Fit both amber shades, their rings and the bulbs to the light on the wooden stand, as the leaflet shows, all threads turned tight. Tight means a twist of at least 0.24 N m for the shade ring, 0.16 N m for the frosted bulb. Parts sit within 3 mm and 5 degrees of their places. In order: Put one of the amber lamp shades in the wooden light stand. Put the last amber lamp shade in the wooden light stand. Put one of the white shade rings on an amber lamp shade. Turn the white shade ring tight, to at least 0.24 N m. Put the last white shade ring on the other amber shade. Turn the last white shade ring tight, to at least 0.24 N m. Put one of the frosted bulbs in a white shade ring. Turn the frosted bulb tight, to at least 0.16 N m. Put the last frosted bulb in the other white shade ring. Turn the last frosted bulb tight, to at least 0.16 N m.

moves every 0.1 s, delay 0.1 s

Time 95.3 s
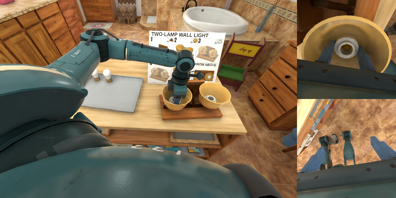C549 R584557266500600501580500440110e625517205 L532609344500600499477499403053e458541348 E538549

L500500501502557500500
L500500501501557500500
L500500501501557500500e502496500
L500500501501557500500
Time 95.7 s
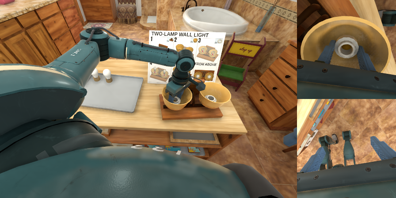C549 R584557266500600501580500440110e625517205 L532610344500600499413500450053e458541349 E538549

L500500501501557500500
L500500501501557500500e499495501
L500500501501557500500
L500500501501557500500
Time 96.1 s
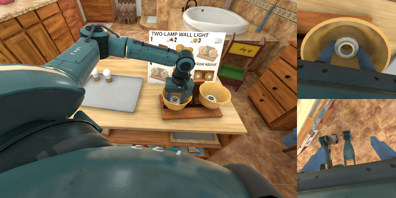C549 R584556266500600501580500440110e625516205 L532608344500600500404500529053e458538349 E538549

L500500501501557500500
L500500501501557500500e500495500
L500500501501557500500
L500500501501553500510
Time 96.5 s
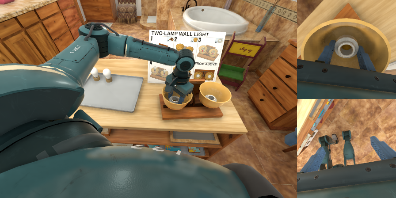C549 R584557266500600501580500440110e625517205 L532610344500600499456501590053e458538349 E538549

L500500501501533500500
L500500500501508500500
L500500499501479500500
L500500499500458500500
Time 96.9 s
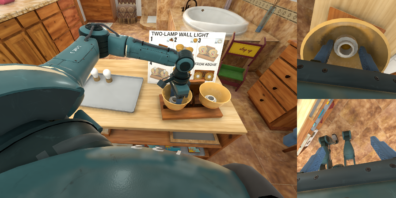C549 R584557266500600501580500440110e625517205 L532609345500600500472500596063e458539349 E538549

L500501499499447500500e501500500
L500501500500445500500
L500500500500446499500
L500500500500446499500
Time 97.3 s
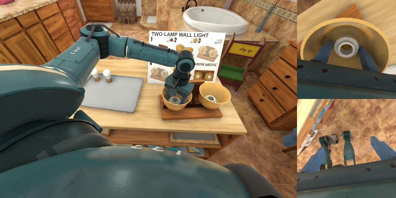C549 R584557266500600501580500440110e625517205 L532610344500600500413500550063e458540349 E538549

L500500501500446499500e500501500
L500500500499445500500
L500500499499445500500
L500500500500445500500
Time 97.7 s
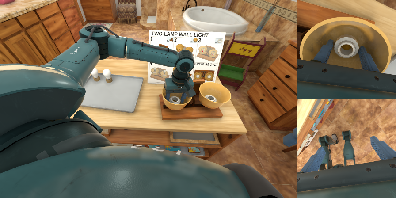C549 R584557266500600501580500440110e625517205 L532609344500600500403500474063e458540349 E538549

L500500500500446500500e500500500
L500500500500446499500
L500499500500446499500
L500500500499445500500
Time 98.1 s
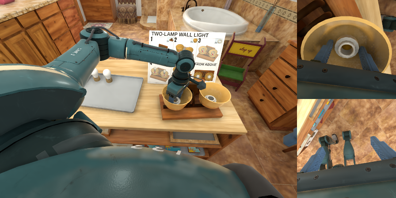C549 R584557266500600501580500440110e625517205 L532610344500600501449501414063e458541348 E538549

L500500500499445499500e499500500
L500501500500446499500
L500500500500446500500
L500500500499449500500
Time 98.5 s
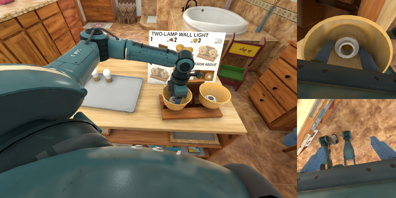C549 R584557266500600501580500440110e625517205 L532610344500600500534500406063e458542348 E538549

L500500500500467500500
L500500500500487500500
hold
L500500500
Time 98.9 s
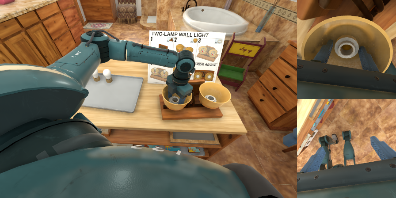C549 R584557266500600501580500440110e625517205 L532610344500600500552500415063e458543348 E538549

L500500500500501500487
L500500500500502500500
L500500500500505500500
L500500500500520500500
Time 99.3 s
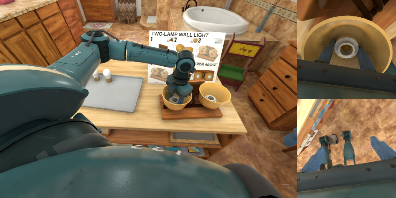C549 R584557266500600501580500440110e625517205 L532610344500600500549500413053e458543348 E538549

L500500500500537500500e500497500
L500500500501546500495
L500500500501547500500
L500500501501548500500
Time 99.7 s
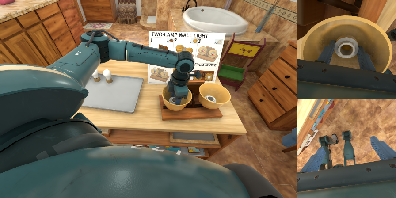C549 R584558266500600501580500440110e625517205 L532610344500600500493500400053e458543348 E538549

L500500501501548501500e500494501
L500500501501548501500
L500500501501547500500
L500500501501547500500
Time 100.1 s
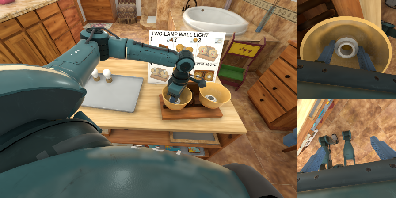C549 R584557266500600501580500440110e625517205 L532610344500600500431500427053e458541348 E538549

L500500501501546500500
L500500501501538500500e502497500
L500500501501528500500
L500500501501518500500
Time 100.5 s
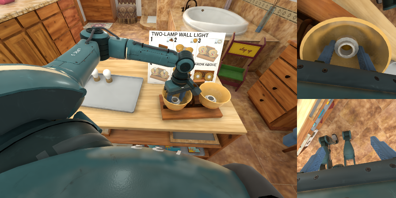C549 R584557266500600501580500440110e625517205 L532610344500600500404500473053e458541349 E538549

L500500501501511500500
L500500501501508500500
L500500501501508500500
L500500501500507500500
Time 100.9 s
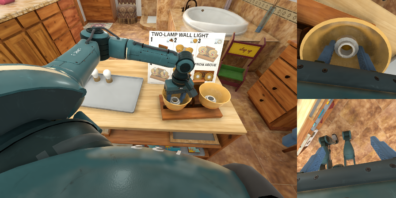C549 R584557266500600501580500440110e625517205 L532610344500600500401500488053e458541349 E538549

L500500501500508500500
L500500501500513500500
L500500501501519500500
L500500501501522500500
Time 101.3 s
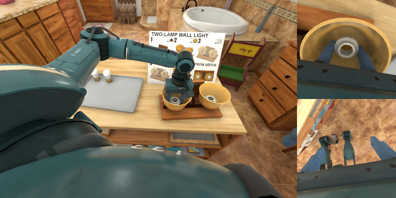C549 R584557266500600501580500440110e625517205 L532610344500600500401500511053e458541349 E538549

L500500501500523500500
L500500501500523500500e502497500
L500500500501523500500
L500500499500492500500
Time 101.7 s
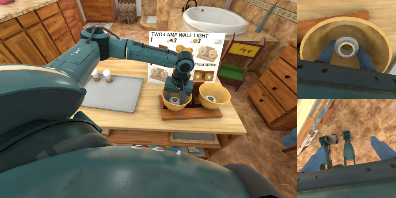C549 R584558266500600501580500440110e625517205 L532611345500600501407500538053e458541348 E538549

hold
hold
hold
hold
L500500499499505500490
